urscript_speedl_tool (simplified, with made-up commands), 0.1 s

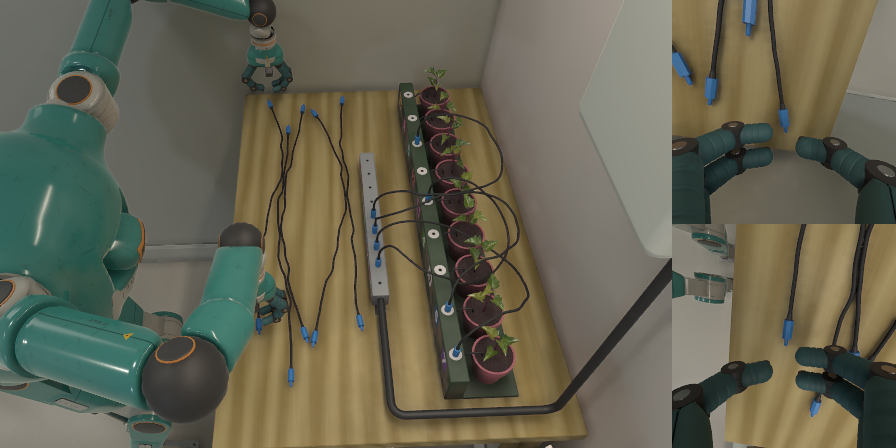R -158 954 521, -2 100 -3, 96 3 28, 18, tips 0 -18 129, 12 17 131, -12 17 131. L -184 951 1204, -3 100 5, -99 -2 -16, 18, tips 0 18 129, 12 -17 130, -12 -17 130. Base. Camera 1009, 0 78 62, 100 1 0

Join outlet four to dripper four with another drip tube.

right: speedl(in_tool([0.000, 0.000, 0.000, 0.01, -0.05, -0.02]), a=5)
right: rq_move(218)
right: set_thumb([0.000, 0.000, 0.000])
right: set_index([0.000, 0.000, 0.000])
right: set_middle([0.000, 0.000, 0.000])
left: speedl(in_tool([-0.001, 0.003, 0.007, -0.04, 0.00, -0.03]), a=5)
left: rq_move(218)
left: set_thumb([0.000, 0.000, 0.000])
left: set_index([0.000, 0.000, 0.000])
left: set_middle([0.000, 0.000, 0.000])
set_base([0.000, 0.000, 0.00])
